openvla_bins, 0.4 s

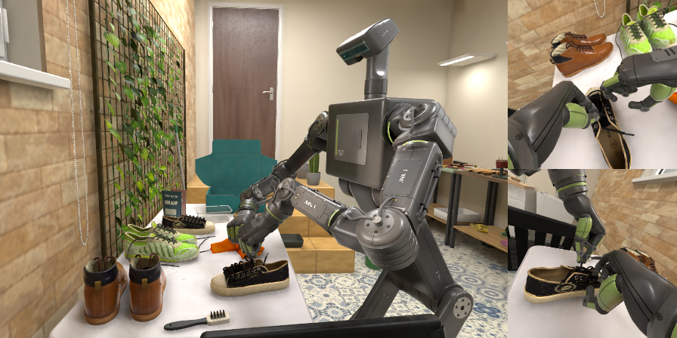R -19 249 960, 10 93 -35, -41 -28 -87, 13, tips 17 27 107, 17 67 108, 6 43 74, -10 40 66, -21 39 60. L -6 243 897, -1 91 42, 97 -9 21, 0, tips 15 -41 125, 17 -51 126, 6 -45 63, -10 -43 56, -22 -42 51. Base. Camera 467, 2 -99 -13

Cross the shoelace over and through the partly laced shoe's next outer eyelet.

169 131 111 192 45 179 47 129 128 127 128 128 128 128 128 128 128 128 128 128 128 128 122 129 120 148 171 114 0 128 128 128 128 128 128 128 128 128 128 128 128 128 128 128 128 128 128
